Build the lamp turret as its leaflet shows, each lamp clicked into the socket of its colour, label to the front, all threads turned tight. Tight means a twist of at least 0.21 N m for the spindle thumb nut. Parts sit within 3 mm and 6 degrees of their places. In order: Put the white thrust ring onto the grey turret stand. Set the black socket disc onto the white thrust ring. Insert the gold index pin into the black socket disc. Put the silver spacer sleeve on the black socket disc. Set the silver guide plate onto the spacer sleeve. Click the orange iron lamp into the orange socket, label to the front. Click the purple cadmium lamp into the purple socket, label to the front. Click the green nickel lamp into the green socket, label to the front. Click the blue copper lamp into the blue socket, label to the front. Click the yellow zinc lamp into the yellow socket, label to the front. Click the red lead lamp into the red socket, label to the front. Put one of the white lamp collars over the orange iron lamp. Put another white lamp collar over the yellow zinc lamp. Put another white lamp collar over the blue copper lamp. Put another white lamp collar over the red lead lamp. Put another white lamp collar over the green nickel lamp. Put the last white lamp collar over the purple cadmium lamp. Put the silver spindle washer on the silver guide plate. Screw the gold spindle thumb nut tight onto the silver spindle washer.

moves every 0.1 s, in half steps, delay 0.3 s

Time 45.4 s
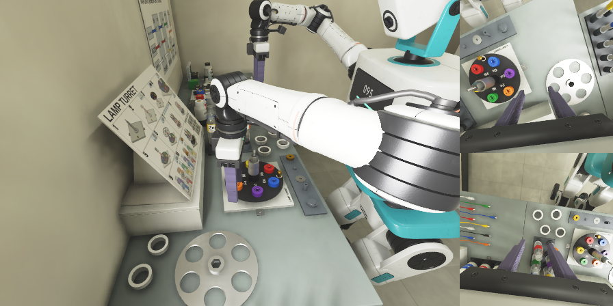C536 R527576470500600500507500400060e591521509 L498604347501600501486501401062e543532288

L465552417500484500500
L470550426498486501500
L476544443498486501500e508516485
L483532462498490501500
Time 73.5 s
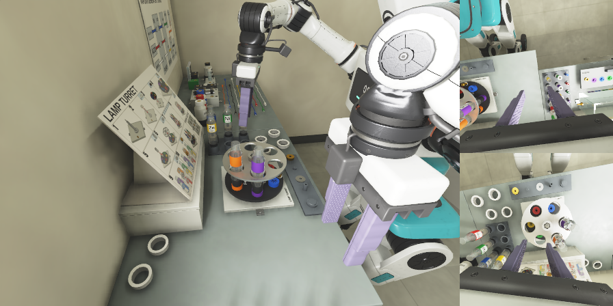C536 R508577406492600503463500407051e557513467 L539576298500600500507500400060e587542251

R476510595496578497500e518502536
R477512592496578497500
R477512592497578499500
R477514592497578499500
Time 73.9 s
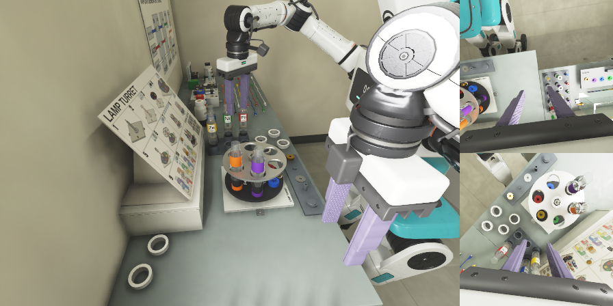C536 R503578428497600504417500444051e561514476 L539576298500600500507500400060e587542251

R476518595498578501500
R478518585498572501500
R481518570496560502500e508506521
R487516549498544501500
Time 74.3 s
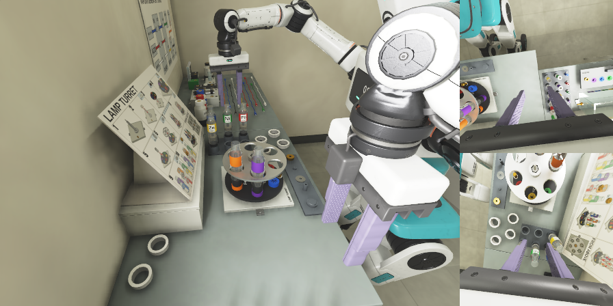C536 R498581448501600502400501501051e563517484 L539576298500600500507500400060e587542251

R492512529501524502500
R496508511501510502500
R497504504500504500500
R499502503500502500500
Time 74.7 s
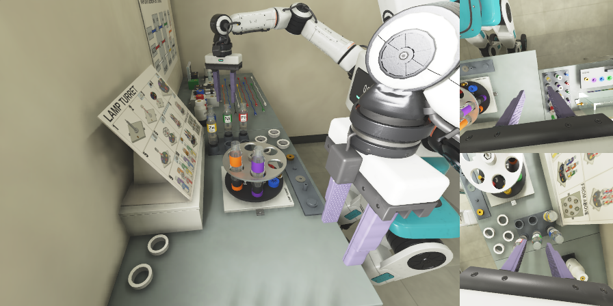C536 R494585462501600500409501541051e565518487 L539576298500600500507500400060e587542251

hold
hold
hold
R502518499e497514508
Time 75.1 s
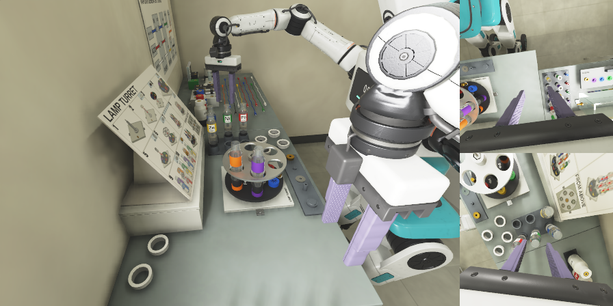C536 R494586463500600500410500544051e565519488 L539576298500600500507500400060e587542251

R502540499e497528517
R501556502
R501560502
R504560503
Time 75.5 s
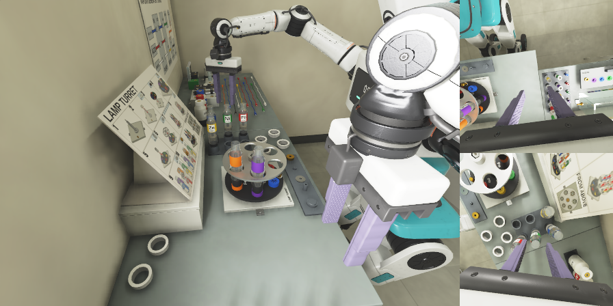C536 R494590463500600500410500544051e564522490 L539576298500600500507500400060e587542251

R503554501
R502540499
R500524500500500500460
R500512500500500500460
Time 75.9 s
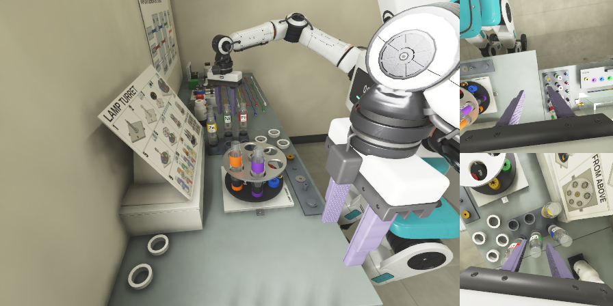C536 R494603464500600500410500544051e563527492 L539576298500600500507500400060e587542251

R500504500500500500460
hold
hold
R501500502500500500463
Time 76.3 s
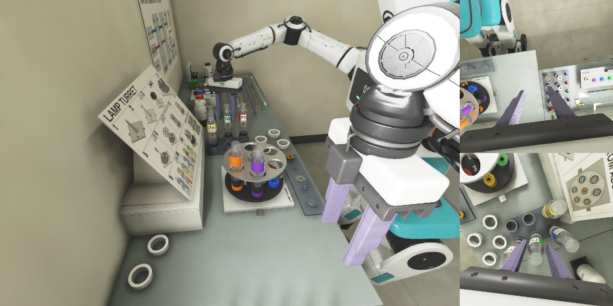C536 R494607464500600500410500544051e563528492 L539576298500600500507500400060e587542251

R501496502
R500480500
R498458496500498500500
R501436488500486500500
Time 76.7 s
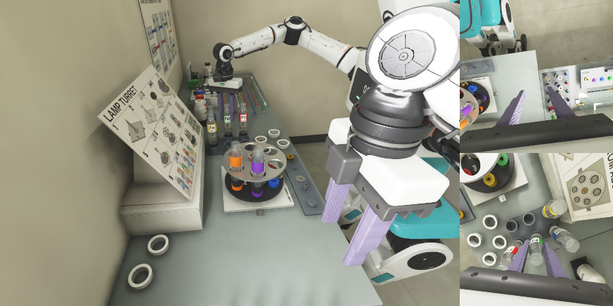C536 R494606464500600500410500544036e563528492 L539576298500600500507500400060e587542251

R504424476500472500500
R504432451500458500500
R505450430500450500500e487474466
R505462421500446500500e485476461
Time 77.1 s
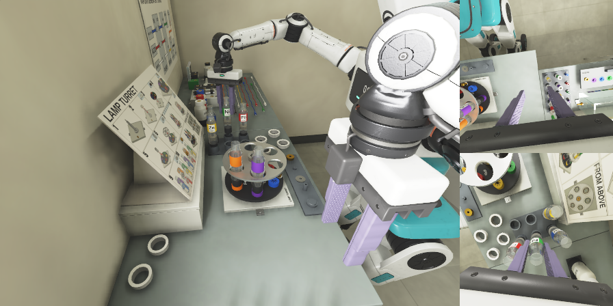C536 R495594461500600500406500534036e564524491 L539576298500600500507500400060e587542251

R508466418500444500500
R509470415500444500500
R508472413500444500500
R506476414499444498500
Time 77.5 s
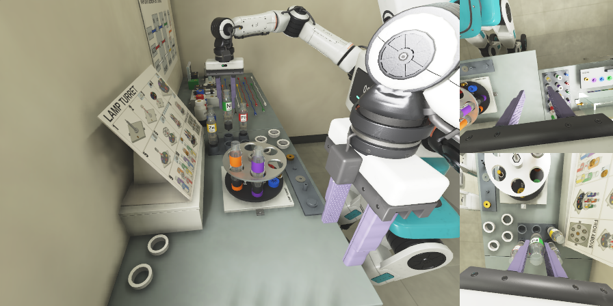C536 R496584445500600500400500494036e561519483 L539576298500600500507500400060e587542251

R506478414499444498500
R506482414500446500500
R508484413500446500500
R508484413500444500500e484494441
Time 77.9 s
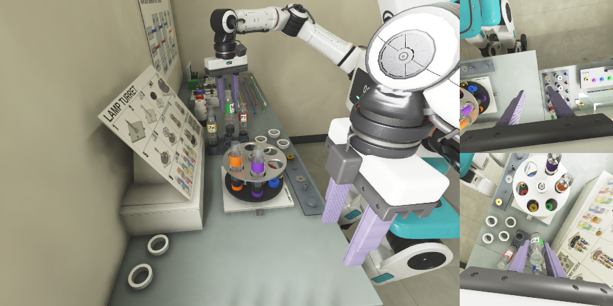C536 R497579425500600500412500452036e556518472 L539576298500600500507500400060e587542251

R508488413498446501500e487494437
R505494426498454501500
R504498446500464500500
R502502468500478500500
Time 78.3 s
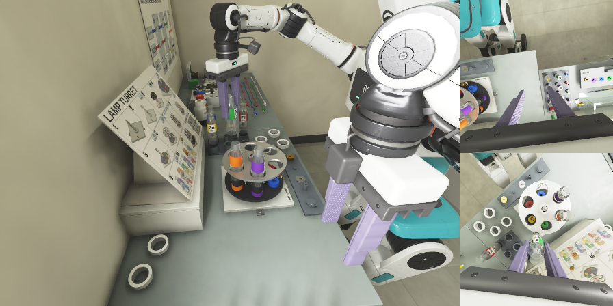C536 R499575406500600500439500420036e552517459 L539576298500600500507500400060e587542251

R502504481498490501500
R501504493498496501500
R499502498500498500500
hold
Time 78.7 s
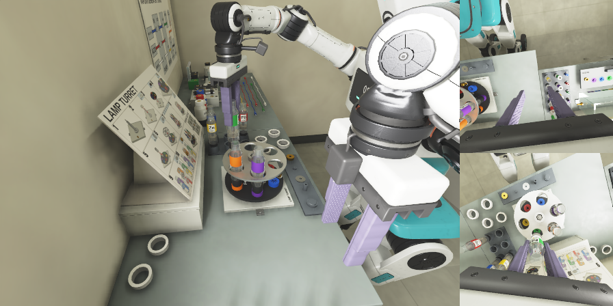C536 R500576398500600500455500410036e550518452 L539576298500600500507500400060e587542251

R500500500
hold
hold
R501520502
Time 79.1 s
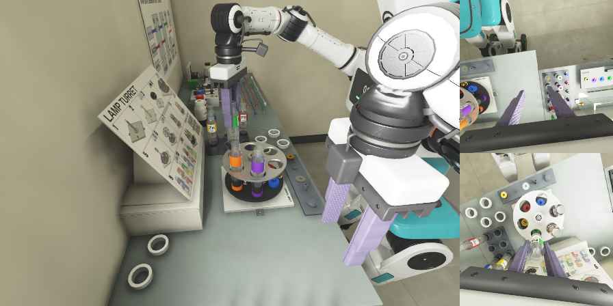C536 R500576397500600500456500410036e550518452 L539576298500600500507500400060e587542251

R503542501
R503558501
R501562502
R501560502499502498500
R501552502
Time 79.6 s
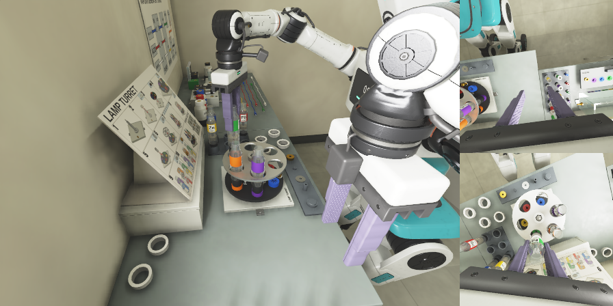C536 R500582397500600500456500410036e549521454 L539576298500600500507500400060e587542251

R501536502
R500522500
R500516500
R500516500
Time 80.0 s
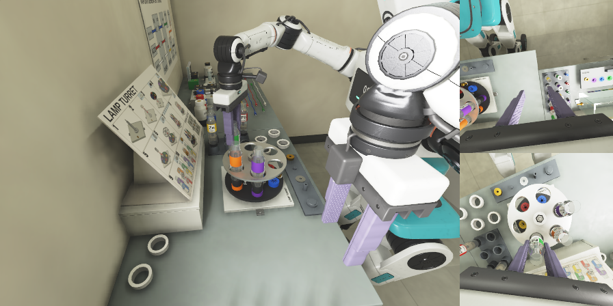C536 R500595398501600500455500410036e547526456 L539576298500600500507500400060e587542251

R500518500e500500500
R500520500
R502520499
R502526499500500500500
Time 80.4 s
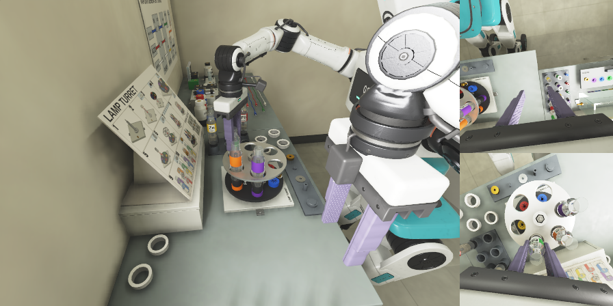C536 R500599398501600500455500410036e546527457 L539576298500600500507500400060e587542251

R500528500
R500526500
R502518499
R502510499
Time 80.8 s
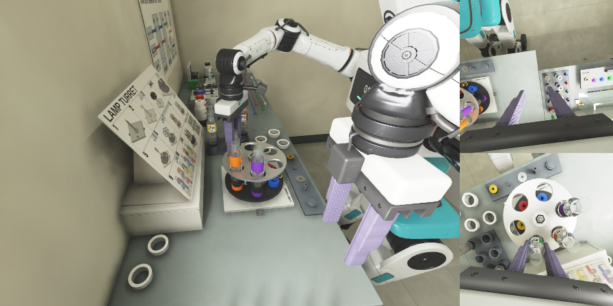C536 R500600398500600500455500411036e546527457 L540576298500600500507500400060e587542251

R502502499
R502494499
R500494500
hold
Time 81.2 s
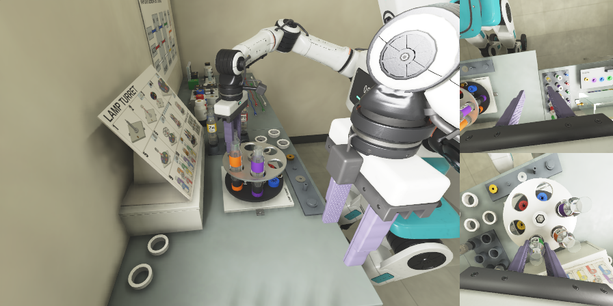C536 R500600398500600500455500410036e547527457 L539576298500600500507500400060e587542251

hold
R500500500500500500500
hold
hold
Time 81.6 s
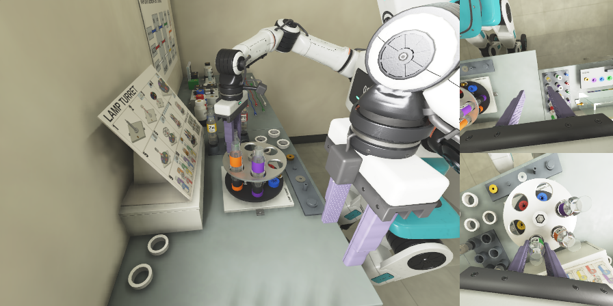C536 R500600398500600500456500410036e547527457 L539576298500600500507500400060e587542251

hold
R500500500500500500511
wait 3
R500490500
R503468501
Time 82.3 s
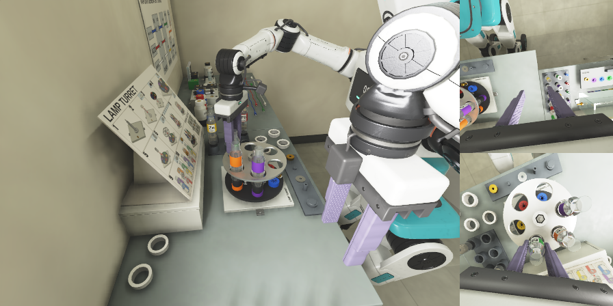C536 R500600398500600500456500410047e547527457 L539576298500600500507500400060e587542251

R502440499
R500414500
R496408513502504499504
R482428549502514499500
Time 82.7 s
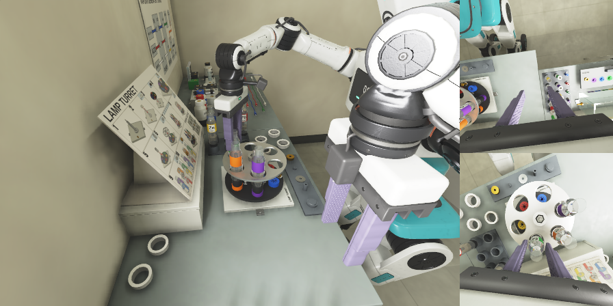C536 R500593398500600500456499410047e548525457 L539576298500600500507500400060e587542251

R471456580500520500500
R464480598500522500500
R462496602500524500500e511502544
R463506604500524500500e509506540
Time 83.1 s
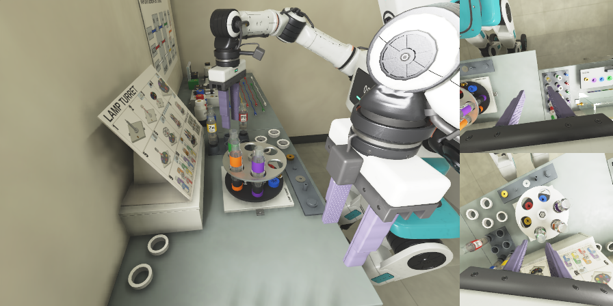C536 R497577407500600500448500415051e551520459 L539576298500600500507500400060e587542251

R463510604500522500500
R463514604500522500500
R460518603502522499500
R461520600503524501500
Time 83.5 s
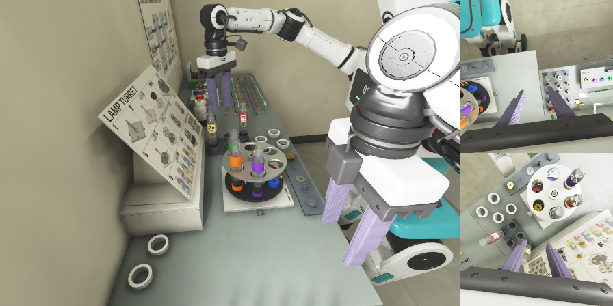C536 R489577430500600499434500425051e552521468 L539576298500600500507500400060e587543251

R464522594501522502500
R470522582501518502500
R476524564502514499500
R485518537502508499500
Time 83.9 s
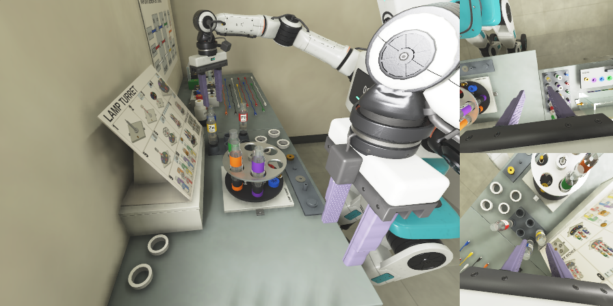C536 R480582452500600499422500438051e552527473 L539576298500600500507500400060e587543251

R493510517501504502500
R498504505
R499502503
R498502501
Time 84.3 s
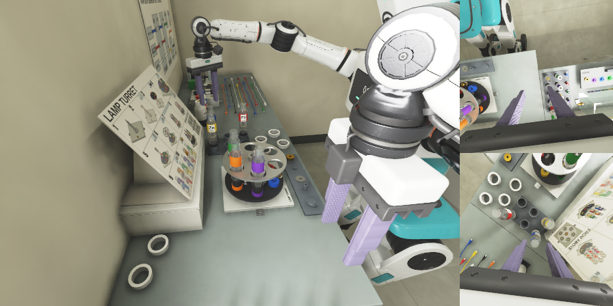C536 R477586462500600500417500444051e550530473 L539576298500600500507500400060e587543251

hold
hold
R502518499
R502540499
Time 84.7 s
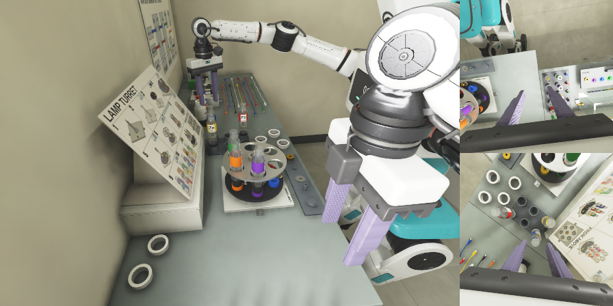C536 R477586462500600500417500444051e550530473 L539576298500600500507500400060e587543251

R501556502
R501560502500502500500
R501560502e500516513
R500554500
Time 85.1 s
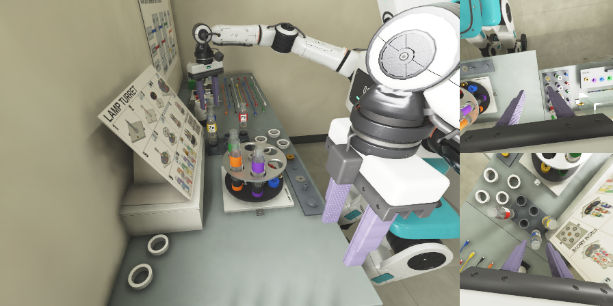C536 R477593462500600500417500444051e551533476 L539576298500600500507500400060e587543251

R502540499
R501526502500500500460
R501512502500500500460
R500504500500500500460
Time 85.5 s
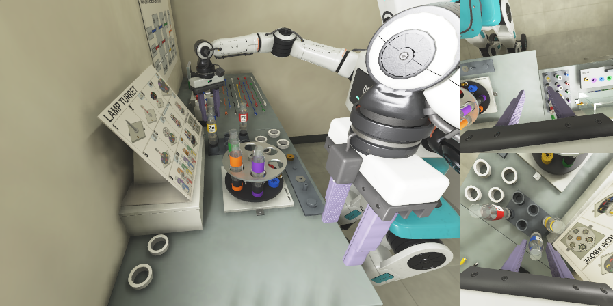C536 R477605462500600500417500445051e551537479 L539576298500600500507500400060e587542251

hold
R500498500500500500461
hold
R500494500
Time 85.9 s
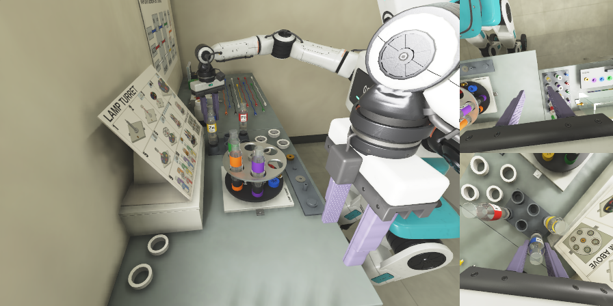C536 R477607463500600500417500445037e551537479 L539576298500600500507500400060e587542251

R500476500
R504454498500496500500
R521432492500486500500
R542422481500474500500
R560428463500462500500
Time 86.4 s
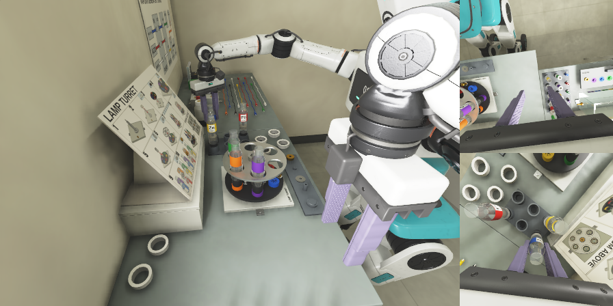C536 R477603463500600500417500444036e551535479 L539576298500600500507500400060e587542251

R568444444499454498500
R569456427499452498500
R567462419499454498500e517470503
R564470414501452497500e509472491
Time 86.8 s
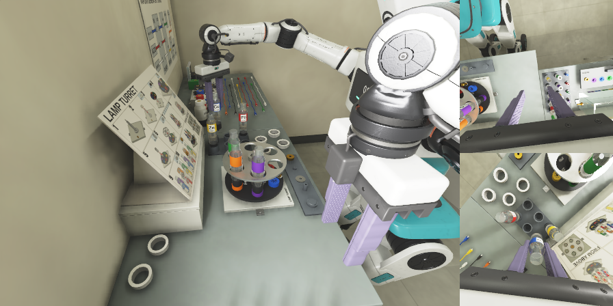C536 R487588457499600500432500427036e558527485 L539576298500600500507500400060e587542251

R560474410501452497500e503478483
R558478406499452498500e497482477
R556482407499454498500e493484472
R555484405499454498500e489484465
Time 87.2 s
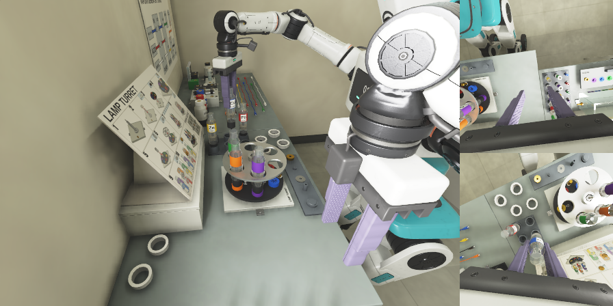C536 R502580439499600501463501407036e560521483 L539576298500600500507500400060e587542251

R553486404499452498500e486486458
R552490402499452498500e485488452
R550492403499454498500e483488448
R550494403497454499500e482490442
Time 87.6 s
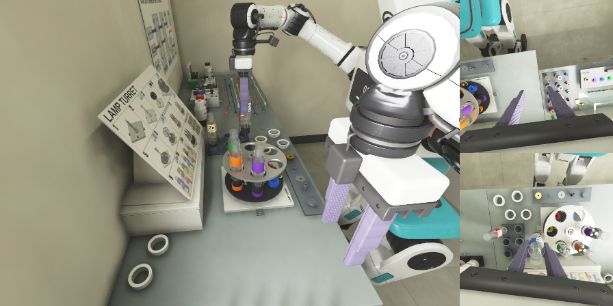C536 R514576418500600501498501400036e558517476 L539576298500600500507500400060e587542251

R548498404498454501500e485492438
R542502414500460500500
R534504429500466500500
R521506453497478499500
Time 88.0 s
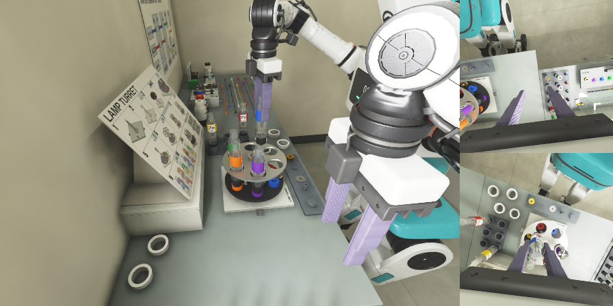C536 R525574396500600500534500406036e555515463 L539576298500600500507500400060e587542251

R511506477497490499500
R503506492500496500500
R501504497500496500500
hold
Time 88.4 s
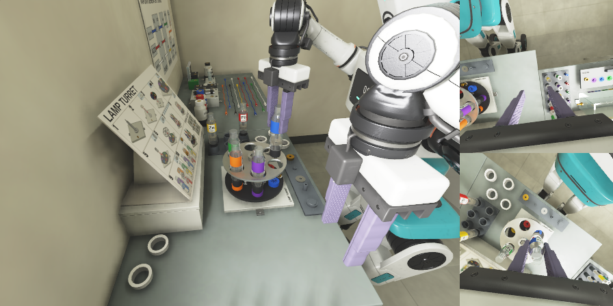C536 R531575383500600500553500415036e552515454 L539576298500600500507500400060e587542251

hold
R500516500
R499534498
R499548498
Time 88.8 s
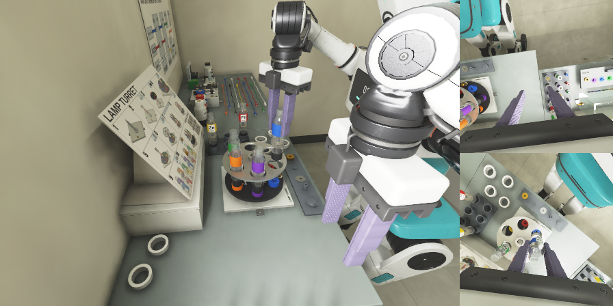C536 R532576382500600500555500417036e552515454 L539576298500600500507500400060e587542251

R501556497500498500500e489518501
R501558497e490518498
R499554498e490520498
R499540498
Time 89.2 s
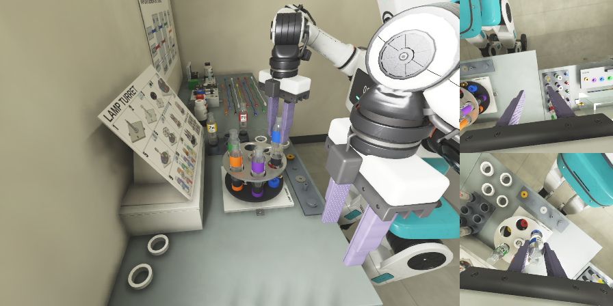C536 R532585382500600500555500417036e550519454 L539576298500600500507500400060e587542251

R500526500
R500518500
R500514500
R500514500
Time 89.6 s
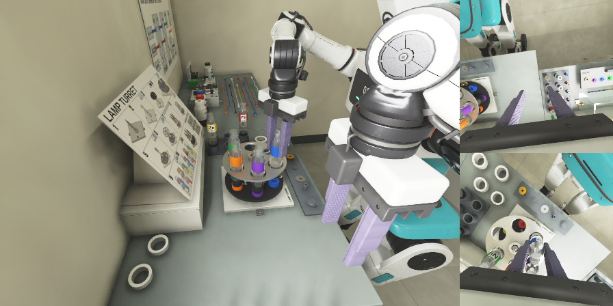C536 R532595381500600500556500417036e548523454 L539576298500600500507500400060e587543251

R500516500
R502520499
R500518500
R502522499
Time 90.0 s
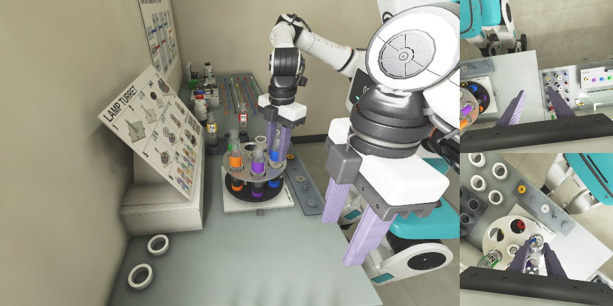C536 R532598381500600500556500417036e548524454 L539576298500600500507500400060e587543251

R499530498
hold
hold
R500520500499498498500
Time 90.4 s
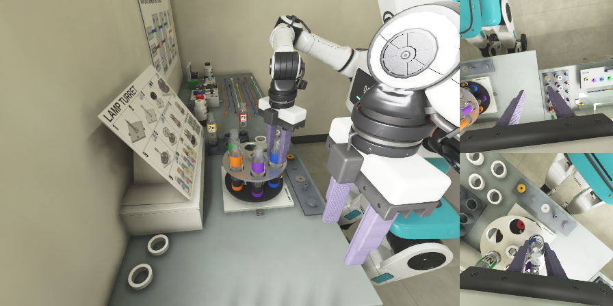C536 R532600381499600500556501417036e547525454 L540576298500600500507500400060e587542251

R500512500
R501504497
R501496497
hold
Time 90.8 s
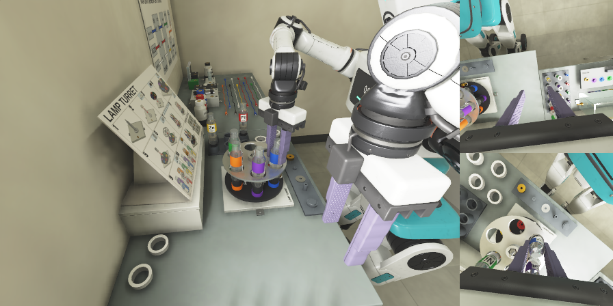C536 R532600382499600500556501417036e547525454 L540576298500600500507500400060e587543251

hold
hold
hold
R501496497500500500511
hold
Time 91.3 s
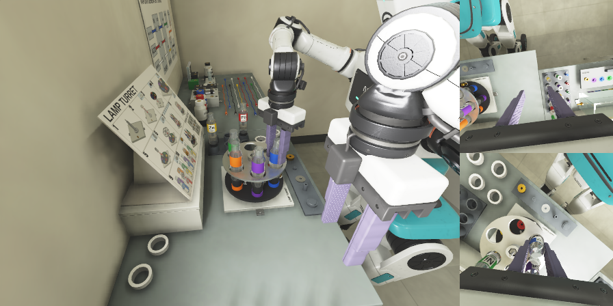C536 R531600382500600500556500417036e547525454 L539576298500600500507500400060e587543251

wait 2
R500496500
R501480502
R500456500
R500428500e516466496
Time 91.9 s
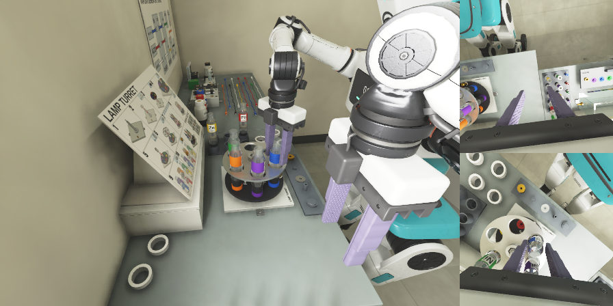C536 R532599381500600500556500417047e547525454 L539576298500600500507500400060e587543251

R497412504499504498504e520460499
R478430527500524500500
R455460554500546500500
R439482571500558500500
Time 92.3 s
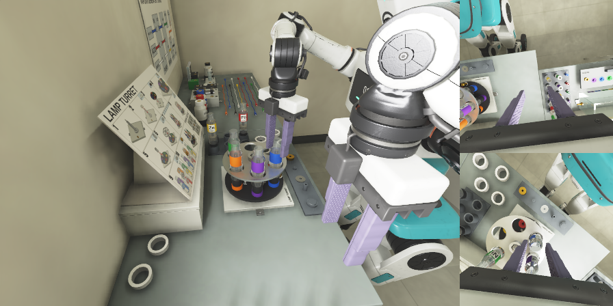C536 R532587381500600500556500417047e550518454 L539576298500600500507500400060e587542251

R435494575500562500500
R435500575500562500500
R437502574500562500500e511498530
R437504574502562499500
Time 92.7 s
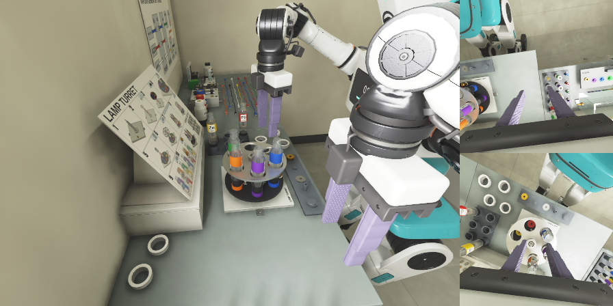C536 R521579393500600500524500403051e553517463 L539576298500600500507500400060e587542251

R437504574501562502500
R435506575501560502500
R436506577501560502500
R437508574501562502500
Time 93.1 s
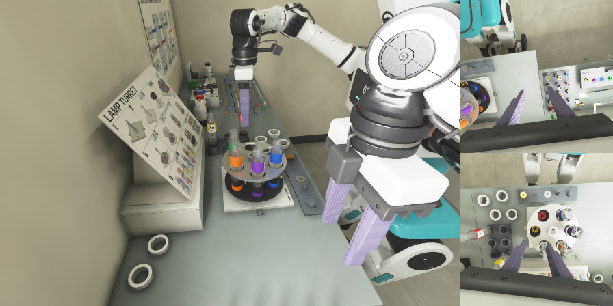C536 R507580410501600500476500403051e554518469 L539576298500600500507500400060e587542251

R437510574501562502500
R437510574501560502500
R437512572500558500500
R446514561501552502500
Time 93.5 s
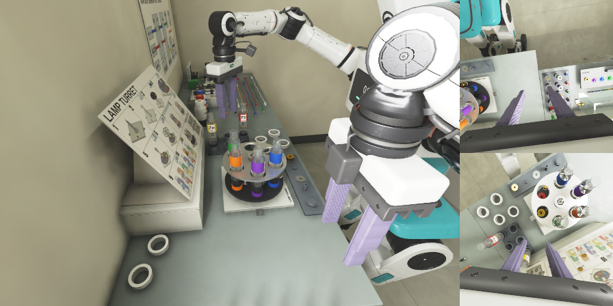C536 R493581427500600499434500425051e553521471 L539576298500600500507500400060e587542251

R459516547503540501500
R474512529503524501500
R488508513501514502500
R496504504
